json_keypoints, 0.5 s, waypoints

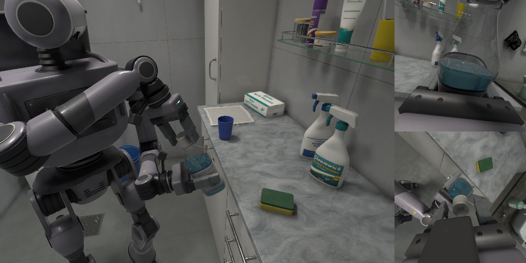R 431 169 1087, 28 31 -91, 89 27 37, 62. L 484 229 973, 61 77 21, 78 -63 4, 73. Camera 833 -166 1398, -63 61 -49, 70 71 -3
{"right": {"points": [396.7, 131.5, 1195.8, 394.2, 157.7, 1071.7, 467.0, 180.2, 1102.2]}, "left": {"points": [411.2, 137.1, 947.7, 520.0, 200.2, 974.9, 447.8, 258.2, 971.1]}}

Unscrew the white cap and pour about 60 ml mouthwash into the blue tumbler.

{"right": {"points": [396.9, 131.3, 1196.0, 410.3, 162.4, 1078.6, 451.5, 175.1, 1095.8]}, "left": {"points": [411.1, 137.1, 948.9, 519.2, 200.7, 976.1, 448.3, 257.7, 972.3]}}
